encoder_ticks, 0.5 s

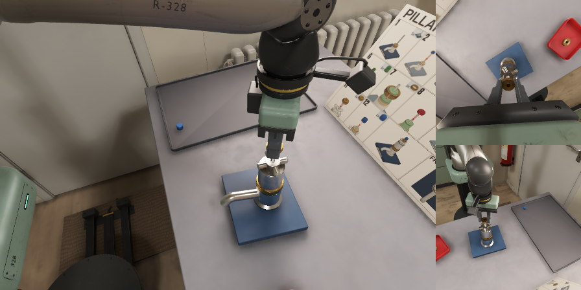R joints 15 43 18 66 -13 73 -145, 674 -57 206, 0 0 -100, -54 -84 0, 26. Torso joints 481. Base. Camera 527 -292 530, 13 63 -76, 95 -31 -9
2218,2541,2254,2801,1900,2875,397,26,481,0,0,2048

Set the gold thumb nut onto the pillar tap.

2219,2552,2252,2824,1895,2840,402,0,481,0,0,2048
